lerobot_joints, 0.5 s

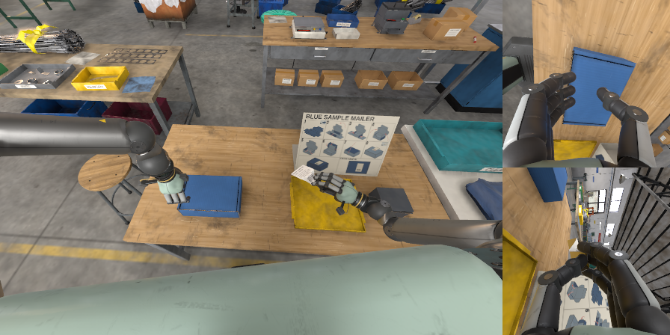R joints 25 66 -94 80 56 44 73, 460 -310 951, 62 79 -1, 1 0 100, 0, tips 0 -6 144, 23 -3 144, 0 6 147, -23 -2 144. L joints 99 42 -124 117 -60 -12 -19, 457 218 966, 10 1 -99, 99 0 10, 33, tips 0 26 145, 23 -24 147, 0 -25 147, -23 -24 147. Torso joints 870. Base. Head -6 56. Camera 126 -10 1585, 55 -6 -83, -10 -99 0
{"right_j1.pos": 25.0, "right_j2.pos": 66.4, "right_j3.pos": -94.4, "right_j4.pos": 80.4, "right_j5.pos": 56.0, "right_j6.pos": 43.6, "right_j7.pos": 72.5, "right_grip.pos": 0, "right_thumb_x.pos": 0.0, "right_thumb_y.pos": -6.3, "right_thumb_z.pos": 143.9, "right_index_x.pos": 23.0, "right_index_y.pos": -3.4, "right_index_z.pos": 143.7, "right_middle_x.pos": 0.0, "right_middle_y.pos": 6.4, "right_middle_z.pos": 147.4, "right_ring_x.pos": -23.0, "right_ring_y.pos": -2.1, "right_ring_z.pos": 144.2, "left_j1.pos": 99.2, "left_j2.pos": 42.5, "left_j3.pos": -124.4, "left_j4.pos": 117.4, "left_j5.pos": -60.2, "left_j6.pos": -12.2, "left_j7.pos": -18.7, "left_grip.pos": 26, "left_thumb_x.pos": 0.0, "left_thumb_y.pos": 25.7, "left_thumb_z.pos": 144.8, "left_index_x.pos": 23.0, "left_index_y.pos": -24.3, "left_index_z.pos": 146.8, "left_middle_x.pos": 0.0, "left_middle_y.pos": -24.6, "left_middle_z.pos": 146.8, "left_ring_x.pos": -23.0, "left_ring_y.pos": -24.3, "left_ring_z.pos": 146.9, "t1.pos": 870.5, "forward.pos": 0.0, "left.pos": 0.0, "turn_left.pos": 0.0, "pan.pos": -6.0, "tilt.pos": 55.9}

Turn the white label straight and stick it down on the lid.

{"right_j1.pos": 25.2, "right_j2.pos": 67.0, "right_j3.pos": -96.4, "right_j4.pos": 102.2, "right_j5.pos": 49.7, "right_j6.pos": 17.3, "right_j7.pos": 57.5, "right_grip.pos": 0, "right_thumb_x.pos": 0.0, "right_thumb_y.pos": 0.6, "right_thumb_z.pos": 140.8, "right_index_x.pos": 23.0, "right_index_y.pos": -3.7, "right_index_z.pos": 143.4, "right_middle_x.pos": 0.0, "right_middle_y.pos": -8.4, "right_middle_z.pos": 140.3, "right_ring_x.pos": -23.0, "right_ring_y.pos": -2.5, "right_ring_z.pos": 144.0, "left_j1.pos": 95.5, "left_j2.pos": 36.0, "left_j3.pos": -123.5, "left_j4.pos": 101.0, "left_j5.pos": -57.0, "left_j6.pos": -6.4, "left_j7.pos": -31.9, "left_grip.pos": 26, "left_thumb_x.pos": 0.0, "left_thumb_y.pos": 25.4, "left_thumb_z.pos": 144.9, "left_index_x.pos": 23.0, "left_index_y.pos": -24.7, "left_index_z.pos": 146.8, "left_middle_x.pos": 0.0, "left_middle_y.pos": -24.3, "left_middle_z.pos": 146.8, "left_ring_x.pos": -23.0, "left_ring_y.pos": -24.0, "left_ring_z.pos": 146.9, "t1.pos": 870.4, "forward.pos": 0.0, "left.pos": 0.0, "turn_left.pos": 0.0, "pan.pos": -5.9, "tilt.pos": 55.9}
